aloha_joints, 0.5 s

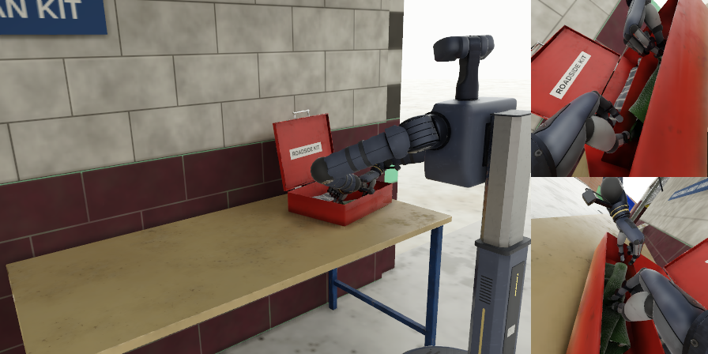R joints 55 27 -65 52 117 -64 -84, 593 -103 61, -3 30 -95, 6 95 30, 0, tips 14 41 125, 22 55 126, 7 45 63, -10 43 56, -22 42 51. L joints 63 35 -100 97 -8 -44 72, 602 77 72, 48 4 -88, -74 56 -38, 10, tips 15 -29 124, 15 -65 125, 6 -43 74, -10 -40 66, -22 -39 60. Torso joints 782. Base. Camera -775 1375 697, 80 -54 -25, -56 -82 -4
[1.092, 0.614, -1.740, 1.686, -0.137, -0.771, 1.262, 0.10, 0.015, -0.029, 0.124, 0.015, -0.065, 0.125, 0.006, -0.043, 0.074, -0.010, -0.040, 0.066, -0.022, -0.039, 0.060, 0.955, 0.467, -1.129, 0.912, 2.042, -1.117, -1.468, 0.00, 0.014, 0.041, 0.125, 0.022, 0.055, 0.126, 0.007, 0.045, 0.063, -0.010, 0.043, 0.056, -0.022, 0.042, 0.051, 0.782, 0.000, 0.000, 0.000]

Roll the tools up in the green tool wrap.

[1.086, 0.611, -1.738, 1.675, -0.143, -0.763, 1.265, 0.10, 0.015, -0.029, 0.124, 0.015, -0.064, 0.125, 0.006, -0.044, 0.074, -0.010, -0.040, 0.066, -0.021, -0.039, 0.059, 0.955, 0.466, -1.129, 0.910, 2.042, -1.117, -1.470, 0.01, 0.017, 0.060, 0.117, 0.020, 0.036, 0.118, 0.007, 0.045, 0.063, -0.010, 0.043, 0.055, -0.021, 0.042, 0.051, 0.782, 0.000, 0.000, 0.000]
